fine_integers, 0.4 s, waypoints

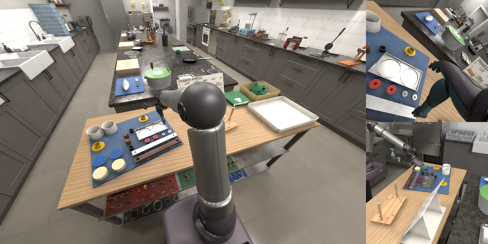R 626 75 1018, 0 0 -100, 100 9 0, 96, tips 15 -20 118, 21 113 120, 4 114 121, -13 114 117, -28 111 97. Base. Head -18 44. Camera 20 128 1547, 68 -23 -70, -32 -95 0
62602,7471,101844,21172,23209,-10,9600,1474,-1975,11838,2113,11328,11986,410,11411,12077,-1255,11409,11740,-2787,11140,9718,0,0,0,-3221,7700

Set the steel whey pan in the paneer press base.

62663,7457,99422,21176,23209,-7,9600,1466,-1996,11827,2108,11346,11978,412,11363,12061,-1260,11412,11736,-2779,11177,9700,-9,10,1,-3221,7700
